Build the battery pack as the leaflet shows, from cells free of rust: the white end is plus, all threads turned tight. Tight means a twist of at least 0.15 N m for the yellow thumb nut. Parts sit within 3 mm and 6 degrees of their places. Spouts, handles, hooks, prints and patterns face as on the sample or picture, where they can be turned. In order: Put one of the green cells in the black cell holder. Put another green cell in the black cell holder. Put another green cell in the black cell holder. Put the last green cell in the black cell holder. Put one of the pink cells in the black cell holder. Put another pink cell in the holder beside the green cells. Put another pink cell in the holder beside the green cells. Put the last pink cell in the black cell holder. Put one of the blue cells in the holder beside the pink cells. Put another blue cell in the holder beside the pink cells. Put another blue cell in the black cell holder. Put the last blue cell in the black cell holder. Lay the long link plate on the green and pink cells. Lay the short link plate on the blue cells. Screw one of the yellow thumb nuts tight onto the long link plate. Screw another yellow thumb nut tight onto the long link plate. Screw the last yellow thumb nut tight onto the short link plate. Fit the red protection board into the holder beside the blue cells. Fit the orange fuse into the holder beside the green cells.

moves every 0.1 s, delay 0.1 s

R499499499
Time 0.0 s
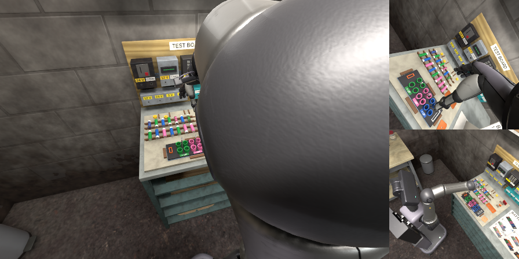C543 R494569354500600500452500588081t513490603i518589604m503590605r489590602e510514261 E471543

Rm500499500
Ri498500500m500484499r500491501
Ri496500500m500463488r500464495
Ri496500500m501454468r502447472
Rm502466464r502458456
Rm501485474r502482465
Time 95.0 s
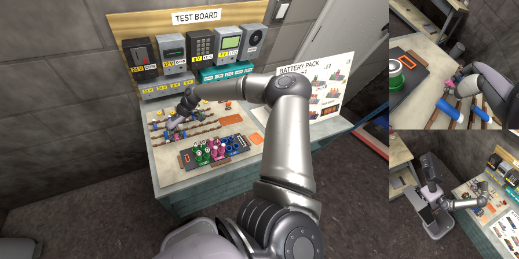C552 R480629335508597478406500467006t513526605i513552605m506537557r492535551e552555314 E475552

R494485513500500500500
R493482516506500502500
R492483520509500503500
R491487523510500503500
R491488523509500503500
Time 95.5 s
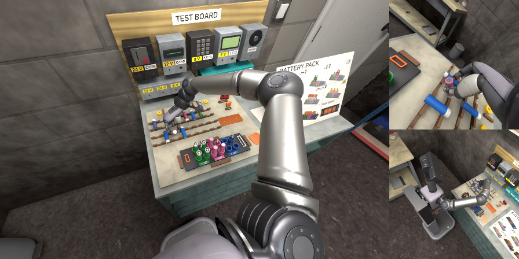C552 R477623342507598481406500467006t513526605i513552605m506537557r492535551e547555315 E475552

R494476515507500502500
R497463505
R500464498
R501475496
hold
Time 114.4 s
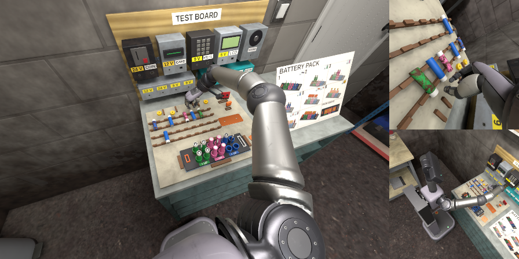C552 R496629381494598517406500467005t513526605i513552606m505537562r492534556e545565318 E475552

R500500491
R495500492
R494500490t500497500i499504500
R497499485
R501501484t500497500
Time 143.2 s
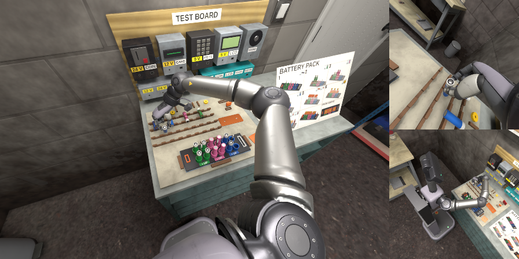C552 R468618341505599486405500468006t512525604i513551605m506537557r492535550e548566318 E475552

R500489497
hold
hold
hold
hold
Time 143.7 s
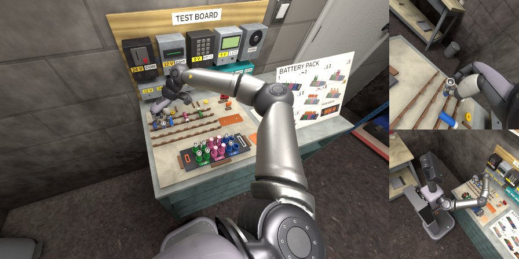C552 R468612341505599487405500468006t512525604i513551605m506537557r492535550e549564317 E475552

Rt501506499m500500499
R500499498
hold
hold
R500499498
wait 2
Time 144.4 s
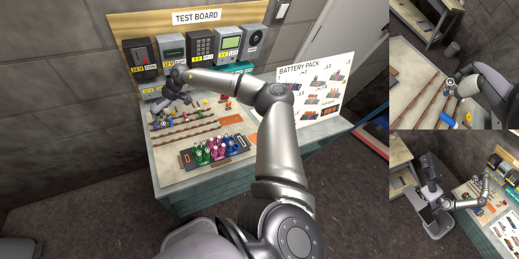C552 R468612341505599487405500468006t513525605i513551605m506537556r492535550e549564317 E475552

hold
R512493498497503500500
R526487498494507499500
R544479497491510499500
R558474495490511499500
R566472494490511499500
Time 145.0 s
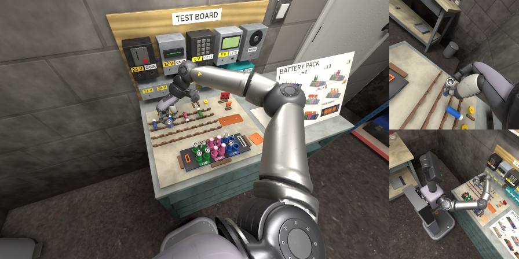C552 R476608340504598481403499474006t513525605i513551605m506537556r492535550e555563315 E475552

R570472494490512498500
R572474493490512498500
R573478494490512498500
R575483493490511498500
R576488494489511499500t501507498i500495499
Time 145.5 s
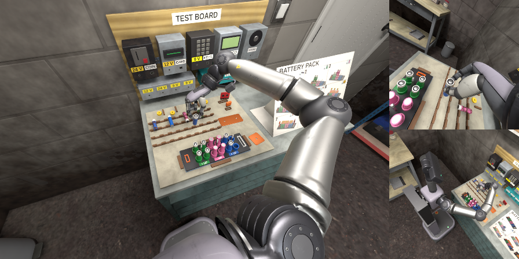C552 R503599338501595467400498490006t513525605i513551605m506537556r492535550e574564305 E475552

R576497493489511498500
R574507494489512498500
R566525494490512498500
R556540495490512498500
R538546497490512498500
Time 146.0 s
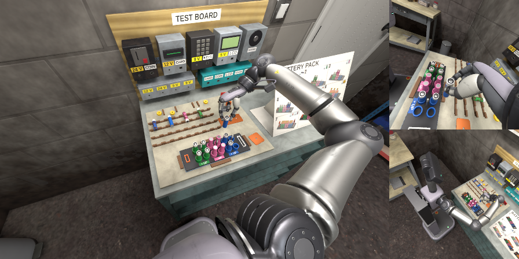C552 R531600335496589455400499506006t513526604i513552606m506537556r492535550e588572293 E475552

R523543498490511498500
R510530499493508499500
hold
hold
hold
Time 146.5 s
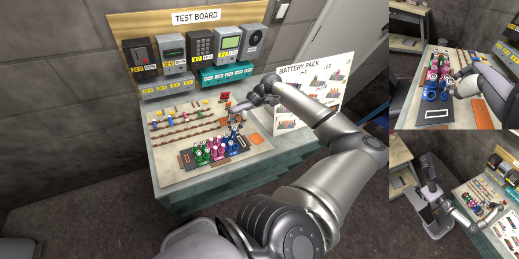C552 R539613334492584447402502518006t513526604i513552606m506537556r492535550e592577287 E475552

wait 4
R498499500
hold
hold
R499499500
hold
hold
R501501499498501504500
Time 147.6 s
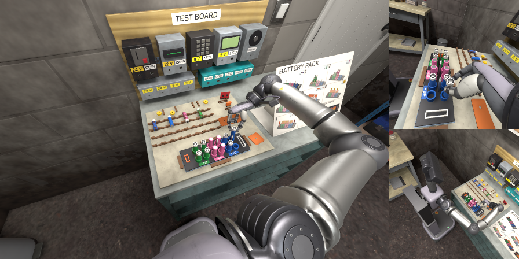C552 R538614335492584447402502518006t513526604i513552606m506537556r492535550e592577287 E475552

R501502499497502507500
R502504499497502507500
R501506499
R500513499499501502500
R499520499
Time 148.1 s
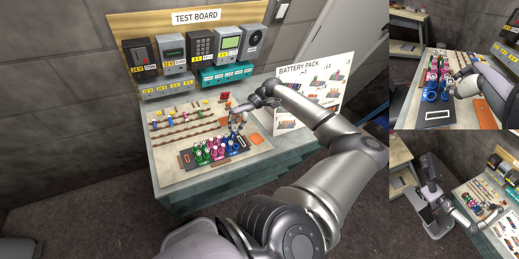C552 R539615334485582444402496520006t513526604i513552606m506537556r492535550e592577287 E475552

R499518499
hold
hold
hold
hold
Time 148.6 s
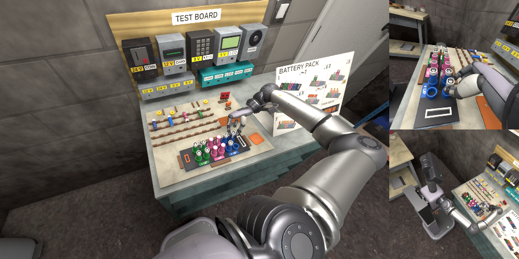C552 R539620334485582444402496520006t513526604i513552606m506537556r492535550e592578287 E475552

Rt500504499i501495499
Rt500501500i500498500
R499500500t500499500i500501500
Rt500498500i500502500
Rt500497500i500503500
hold
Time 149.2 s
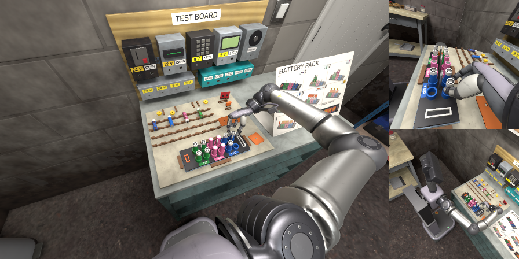C552 R539620334485582444402496520008t513525605i513554606m506537556r492535550e592578287 E475552

Rt500499500i499502500m500500502r500500501
Ri500501499r500499503
Rr500499504
Rm500500502
Rr500500502
Rm500500502
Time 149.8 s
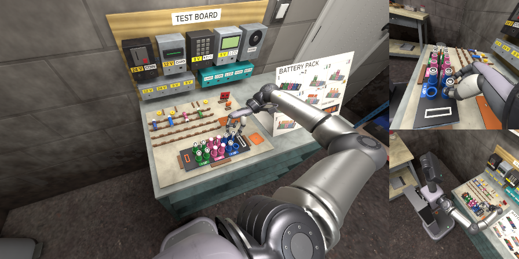C552 R539621334485582444402496520011t513523605i513557605m506537559r492534555e592578287 E475552

R500496499i500499500m500500502
R500485499
R496474501501499500500t500504500i500497500m500500502
R481474509504496499500t500504499
R462482518508493498500t500505499i500496499m500500498r500500498
R447492526511490498500t500501500i500499500m499500500r500500501e472485537
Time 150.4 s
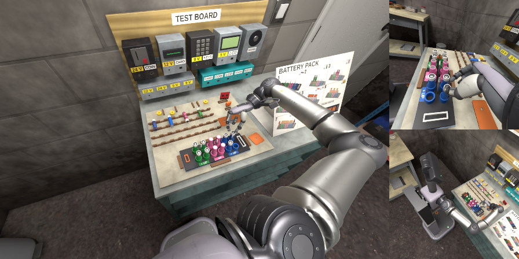C552 R536614336486583446402496518006t513526604i513554605m506537562r492534555e592577288 E475552

R439499530513489498500t500503499i500496499m500500499r500500499e464484541
R437503531514488498500t500499501i500500501m500500502r500500501
R436504531515488498500t500502500i500498500m500500501
R436505530515488499500t500498500i500501500
R436506530515488499500t500499500
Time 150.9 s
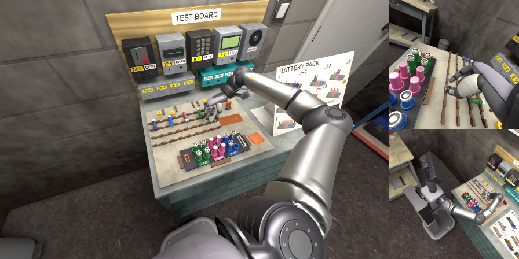C552 R515614348496591459400497502003t513528604i513551605m505537562r492534555e579570303 E475552

R437506530515488500500
R437507530515488500500
R438507530515488501500
R438508530515488501500
R438508530515488502500
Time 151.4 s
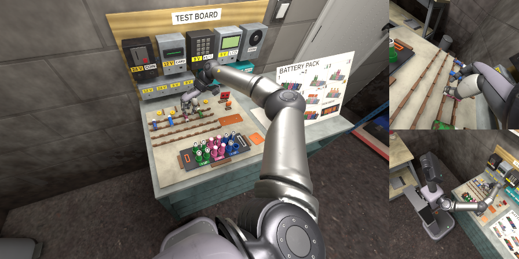C552 R491617361502597477401498486005t513527604i513552605m505537562r492534555e557568315 E475552

R439509529515488502500
R447510524515488503500
R458509518514489503500
R474506511511492503500
hold
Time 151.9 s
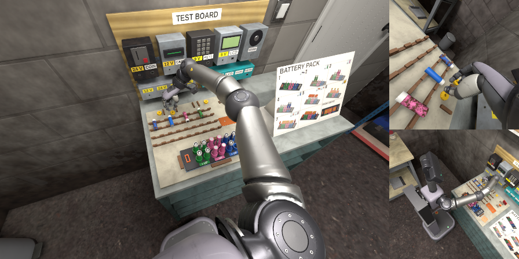C552 R471621371501600496405500470005t513527604i513552605m505537562r492534555e532571320 E475552

hold
hold
hold
hold
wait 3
R500499498
